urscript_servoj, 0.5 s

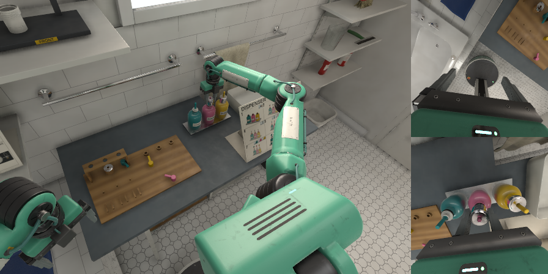R joints 105 76 -113 70 -84 83 -161, 552 -696 169, 0 0 -100, -43 -90 0, 39. L joints 111 38 -85 117 -67 99 -99, 454 121 371, 0 0 -100, 0 -100 0, 110. Torso joints 599. Base. Camera 149 98 957, 29 -56 -78, -84 -54 8
servoj([1.8278, 1.3182, -1.9687, 1.2235, -1.4620, 1.4538, -2.8101]) # right
rq_move(165) # right
servoj([1.9366, 0.6632, -1.4769, 2.0347, -1.1674, 1.7197, -1.7260]) # left
rq_move(0) # left
set_torso([0.599])
set_base([0.000, 0.000, 0.0000])

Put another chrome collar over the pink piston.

servoj([1.7991, 1.3197, -1.9618, 1.2251, -1.4621, 1.4258, -2.5061]) # right
rq_move(254) # right
servoj([1.9366, 0.6623, -1.4770, 2.0343, -1.1674, 1.7197, -1.7256]) # left
set_base([0.000, 0.000, 0.0003])
